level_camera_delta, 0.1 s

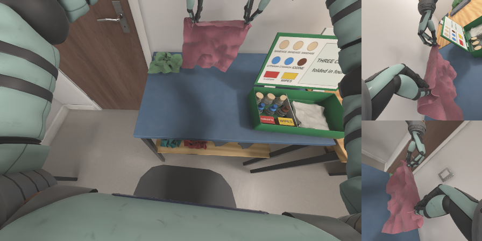R 233 215 511, -12 98 13, -70 -18 70, 0, tips 11 36 105, 18 39 104, 3 44 107. L 51 216 527, 14 99 10, -81 17 -57, 0, tips 11 -32 105, 18 -42 105, 4 -43 107. Base. Head 6 54. Camera 1341, -1 88 47, 100 1 0

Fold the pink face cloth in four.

R500508500500500499500t506530484i497482490m501487493 L499509500500500500500t505469484i498520489m500513492 B500500500
